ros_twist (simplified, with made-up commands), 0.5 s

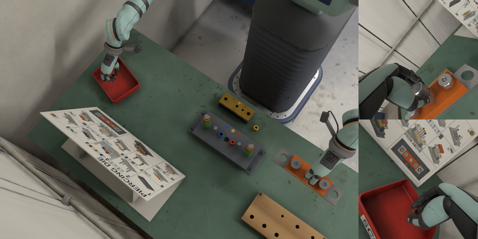R 658 -404 54, 0 0 -100, 100 0 0, 12, tips 12 26 105, 18 50 105, 3 50 105. L 604 332 243, 8 0 -100, -100 0 -8, 16, tips 12 -25 104, 19 -55 105, 3 -51 105. Base. Camera 957 218 1303, -23 -25 -94, -60 79 -6

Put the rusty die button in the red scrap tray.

right_twist: {linear: {x: -0.001, y: -0.001, z: -0.056}, angular: {x: 0.00, y: 0.00, z: 0.00}}
right_gripper: {position: 0.000}
right_thumb: {thumb_x: 0.000, thumb_y: 0.000, thumb_z: 0.000}
right_index: {index_x: 0.000, index_y: 0.000, index_z: 0.000}
right_middle: {middle_x: 0.000, middle_y: 0.000, middle_z: 0.000}
left_twist: {linear: {x: 0.000, y: 0.000, z: 0.000}, angular: {x: 0.00, y: 0.00, z: 0.00}}
left_gripper: {position: 0.001}
left_thumb: {thumb_x: 0.000, thumb_y: 0.000, thumb_z: 0.000}
left_index: {index_x: 0.000, index_y: 0.000, index_z: 0.000}
left_middle: {middle_x: 0.000, middle_y: 0.000, middle_z: 0.000}
cmd_vel: {linear: {x: 0.000, y: 0.000}, angular: {z: 0.000}}
